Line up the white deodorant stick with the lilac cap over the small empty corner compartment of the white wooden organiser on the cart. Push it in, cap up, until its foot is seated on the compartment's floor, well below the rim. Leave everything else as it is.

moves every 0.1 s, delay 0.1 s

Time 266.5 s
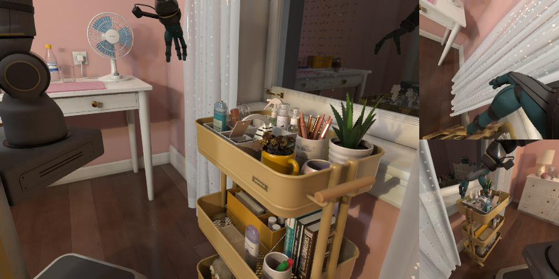C521 R473514470500600500531500595080t513490603i518589604m503590605e397454412

hold
R501501496500502500500t500506501i500494501m500494500
R503503489500506499500t500511501i500489501m500489500
R506506478500511498500t500513503i500492502m500494500
R508509468499516498500t500502500i500499500m500499500
R510511460499520497500t500501499i500498499m500497500
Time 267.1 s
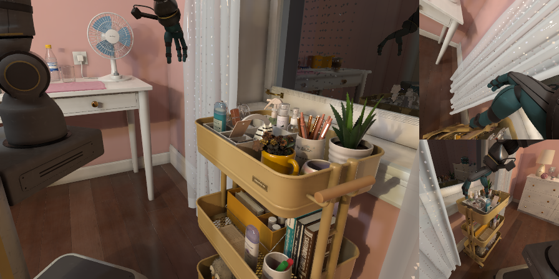C521 R473514467501600500536500593068t513499605i518580606m503581605e395453411

R510512456499522497500t500512500i500492500m500494500
R511513454499524497500t500499500i500501500m500498500
R511513453499524497500t500507500i500496500m500497500
R512513453499524497500t500495499i500502499m500501500
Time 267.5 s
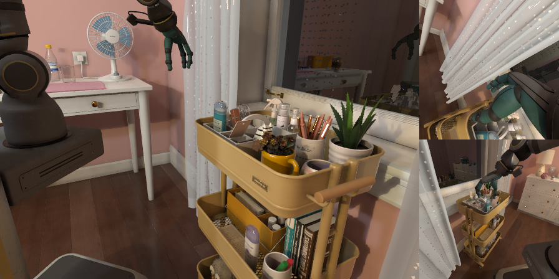C521 R476518454504600499555499583058t513505605i518575606m503578605e389453408

R512513453499524497500
R511513453499524497500m500501500
R511513453499524497500
R511513453499524496500
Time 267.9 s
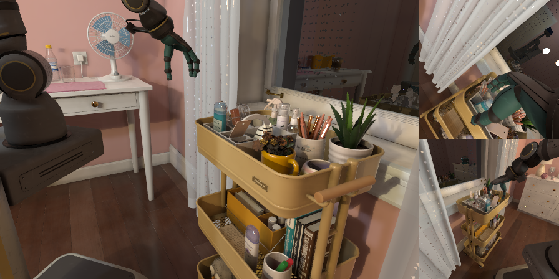C521 R480522438507600497576497564063t513502605i518577605m503578605e385454406

R512513453499524496500
R512515454499524496500
R512516455499524497500
R512519457500524496500
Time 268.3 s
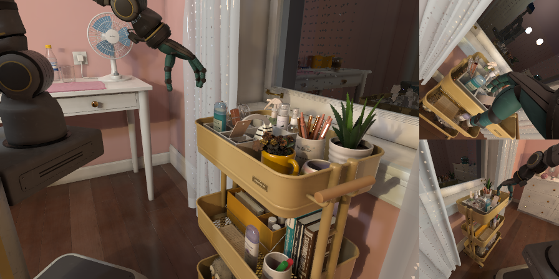C521 R484528419510599494593493537064t513501605i518578605m503578605e384454407

R511522459500523496500
R511526462501523495500
R512529464502523494500
R511530469503522494500
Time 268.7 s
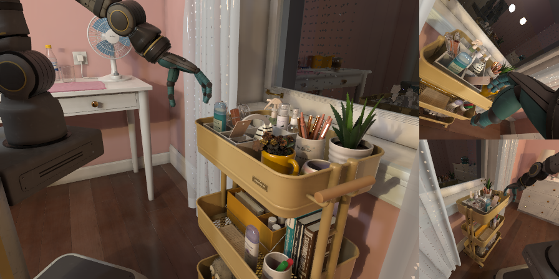C521 R488535405512599492599489510064t513501605i518578605m503578605e388453409

R510529475504519494500
R509528479504516495500
R509532481504517494500e532504488
R509539481504519493500
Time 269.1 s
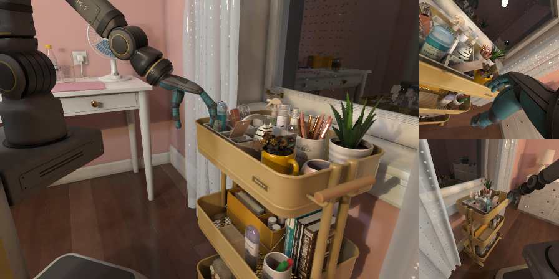C521 R491545395517598493597482486064t513501605i518578605m503578605e398454410

R509547482506521491500
R510552485508520490500
R510556489509519489500
R510559492509519488500
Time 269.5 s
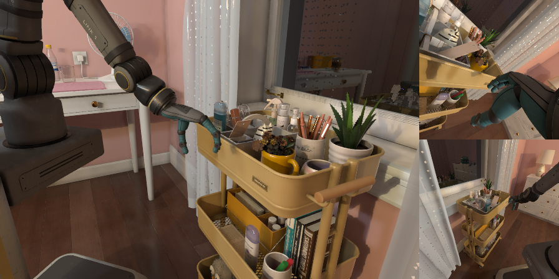C521 R495559389525597495590475463064t513501605i518578605m503578605e412457401

R510562495509519487500e561550463
R510563496509518487500e558559466
R509564496509518487500e553566471
R509563496509518487500e546570479
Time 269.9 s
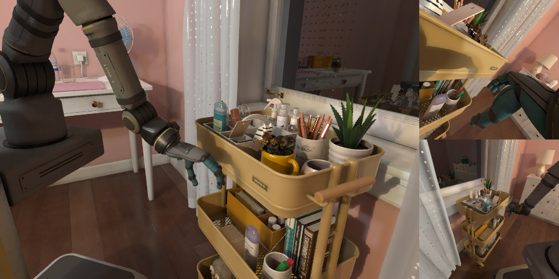C521 R499580386537593498575469441065t513501605i518578605m503578605e433473389

R509563497509518488500e538572484
R509561497509517488500
R508554497508515489500
R506544498506513491500
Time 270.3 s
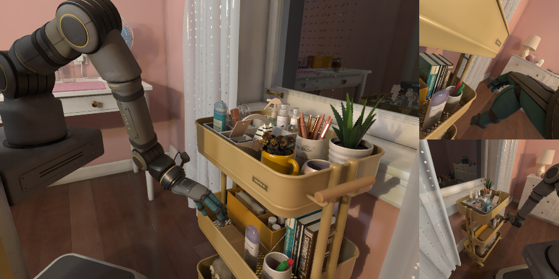C521 R502601384550587499555467424065t513501605i518578605m503578605e446496382

R504529499504509494500
R502515500
hold
hold
